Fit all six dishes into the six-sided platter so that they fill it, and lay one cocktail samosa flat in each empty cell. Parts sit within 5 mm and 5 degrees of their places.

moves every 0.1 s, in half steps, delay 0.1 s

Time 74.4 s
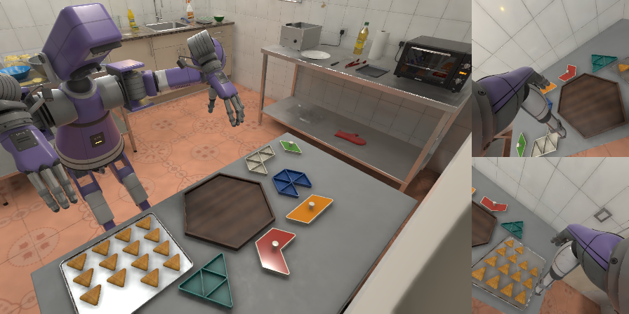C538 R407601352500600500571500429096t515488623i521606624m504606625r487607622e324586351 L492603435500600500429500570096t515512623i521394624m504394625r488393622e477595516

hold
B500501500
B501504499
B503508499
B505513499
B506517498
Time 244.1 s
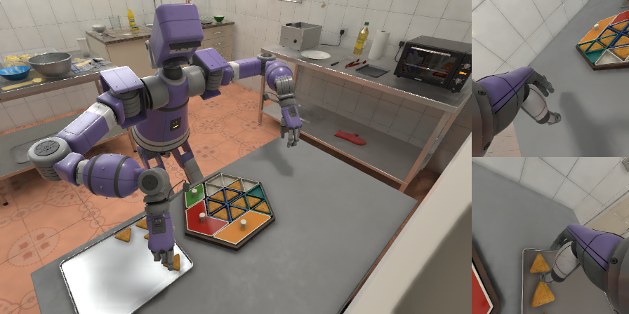C538 R458668351500600500520500402039t515510624i515584625m506544574r490540566e378613389 L558651473499600500465500594050t515485625i524421626m507421625r490460566e541604570

hold
hold
R506508501
R513520502
R516532504
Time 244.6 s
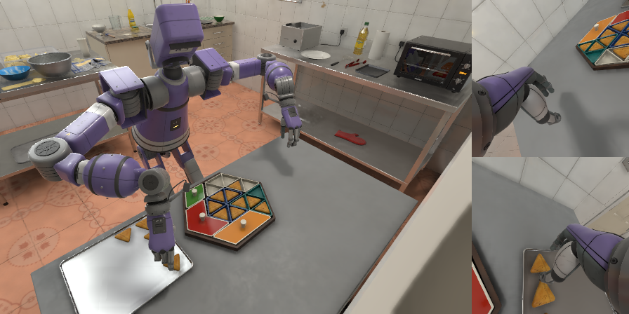C538 R459670351500600500520500402039t515510624i515584625m506544574r490540566e380614389 L558651473499600500465500594050t515485625i524421626m507421625r490460566e541604570

R516540504
R510538503
R504526500
R500514500
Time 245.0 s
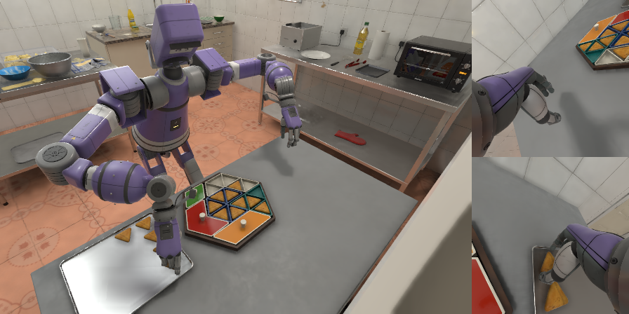C538 R462677352500600500520500402039t515510624i515584625m506544574r490540566e382617388 L558651473499600500465500594050t515485625i524421626m507421625r490460566e541604570

hold
hold
Rt500503500i501498500
Rt500505500i501495500
Ri500495500
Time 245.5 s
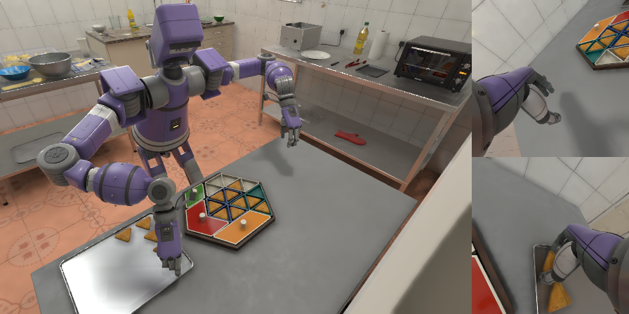C538 R462678352500600500520500402036t515512624i515581625m506544574r490540566e382617388 L558651473499600500465500594050t515485625i524421626m507421625r490460566e541604570

Rt500504500i500495500
Rt500502500i500497500
Rt501505500i501495500m500500497r500500497
hold
Rt500506499i500494499m500500497r500500497
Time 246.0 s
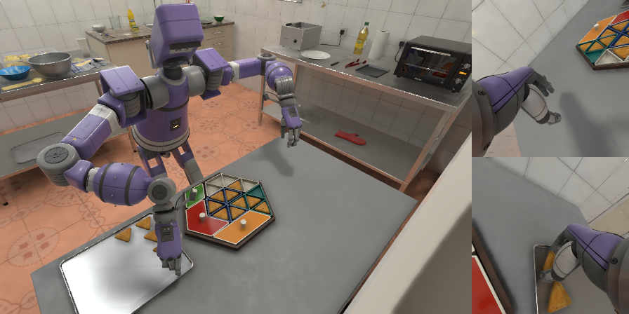C538 R462678352500600500520500402032t515514624i515579626m506544573r490540564e382617388 L558651473499600500465500594050t515485625i524421626m507421625r490460566e541604570

R500500500t500506499i500493499m500500497r500500497
R502488501500498500500m500500497
R502472505t500506500m500500497r500501497
R508452520502494496500m500500497
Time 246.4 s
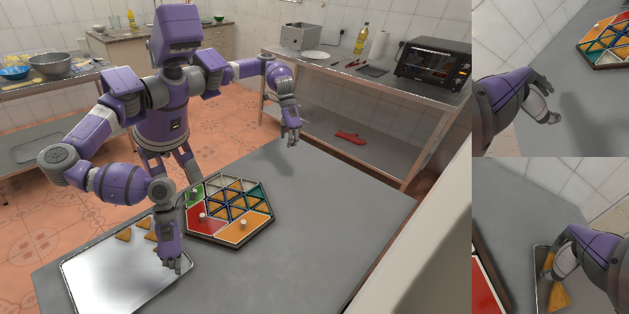C538 R462676352500600500521500402031t515515624i515577625m506544569r490541561e382617388 L558651473499600500465500594050t515485625i524421626m507421625r490460566e541604570

R514438539503486495500e484472501
R523442561503478490500
R529458580504472488500
R535478591506468488500
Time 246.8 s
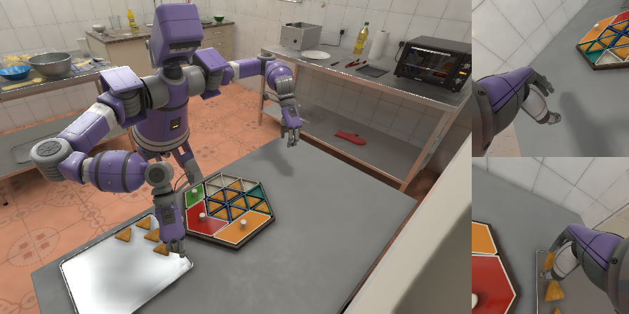C538 R466665362506600502532500405030t515516624i515577625m506544566r490541559e379612389 L558651473499600500465500594050t515485625i524421626m507421625r490460566e541604570

R537488595506466488500
R538496598509466487500
R537500595509466487500t500506499i501494499e503504499
R538502598511464488500e511504496
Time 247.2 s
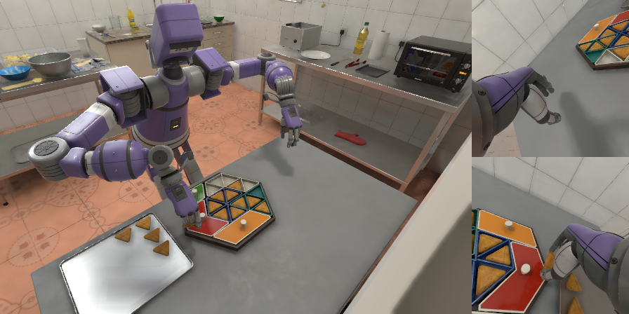C538 R474662383514599509555500416029t515516624i515576625m506544566r490541559e378614389 L558651473499600500465500594050t515485625i524421626m507421625r490460566e541604570

R539500596511466488500e516508495
R539500596513466488500
R538500598512464490500
R539502596512464490500
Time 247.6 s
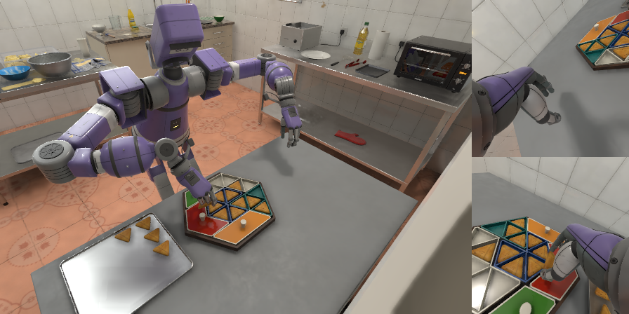C538 R482662404518596521574500433028t515517624i515576625m506544566r490541559e384616388 L558651473499600500465500594050t515485625i524421626m507421625r490460566e541604570

R541500597513466491500
R541502597515466492500e550516494
R540504594515466492500e554516496
R537514586513468493500e553522498
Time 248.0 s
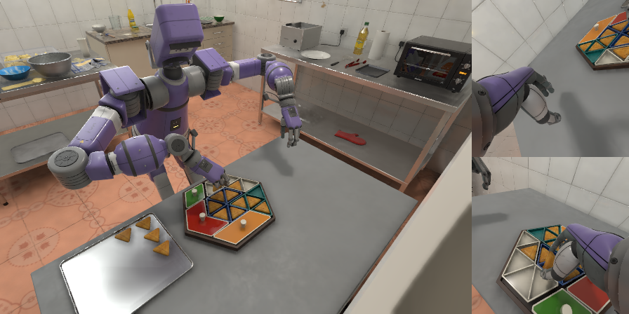C538 R491662426517592534589500455028t515517624i515575625m506544566r490541559e394620386 L558651473500600500465500594050t515485625i524421626m507421625r490460566e541604570

R530524573512474495500
R519526546508484497500
R509528522
R502526505501498498500
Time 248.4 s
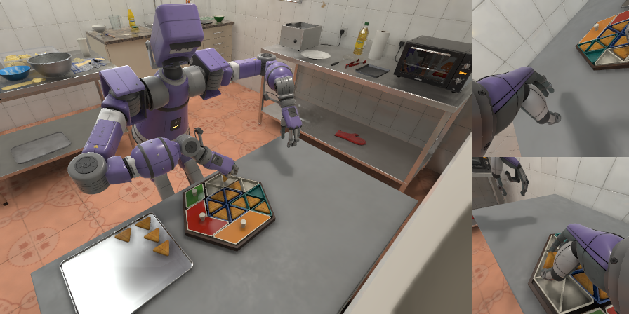C538 R497667439513589543595501470028t515517624i515575625m506544566r490541559e402625387 L558651473499600500465500594050t515485625i524421626m507421625r490460566e541604570

R500524500
R499520497
R500516500
R500510500
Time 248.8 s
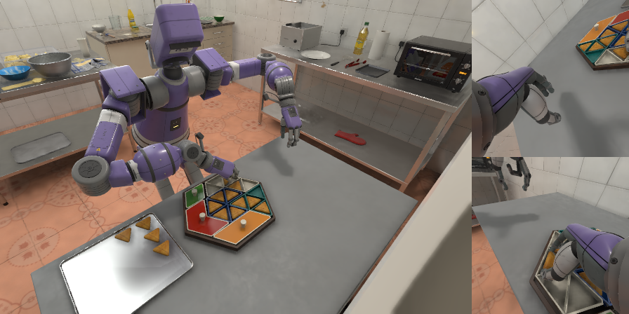C538 R497672440513589544596500471028t515517624i515575625m506544566r490541559e401628388 L558651473499600500465500594050t515485625i524421626m507421625r490460566e541604570

hold
hold
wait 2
Rt500503500i500497500
Rt500499500i500499500
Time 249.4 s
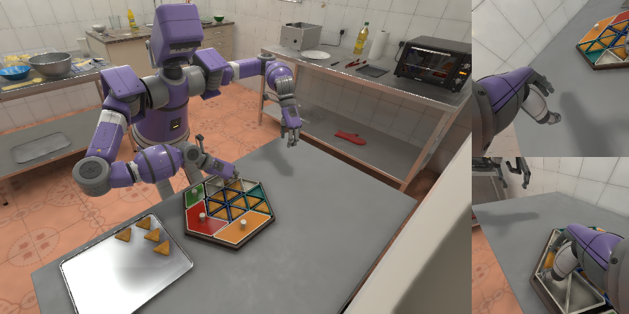C538 R497673440514589544596500470027t515517624i515575625m506544566r490541559e401628388 L558651473499600500465500594050t515485625i524421626m507421625r490460566e541604570

Ri500501500
Rt500498500i500502500
Rt500498500i500502500
Rt500497500i500503500
Rt500494500i500506500m500500503r500499503
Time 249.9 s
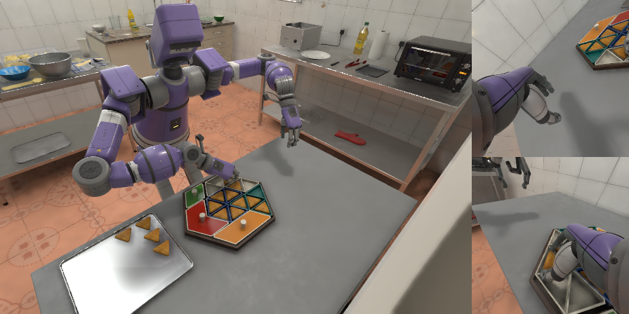C538 R497673440514589543596500470031t515515624i515578625m506544566r490541559e401628388 L558651473499600500465500594050t515485625i524421626m507421625r490460566e541604570

Rm500500505r500499505
Ri500504500m500500506r500499505
Ri499504500m500500504
Ri499504500m500500503r500500502
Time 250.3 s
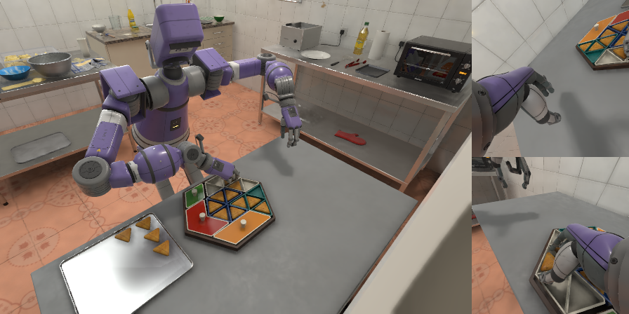C538 R497673440514589544596500470038t515510624i516582625m506544572r490540564e401628388 L558651473499600500465500594050t515485625i524421626m507421625r490460566e541604570

Ri499505500
hold
hold
R499494497i499505500
R498484495499502502500
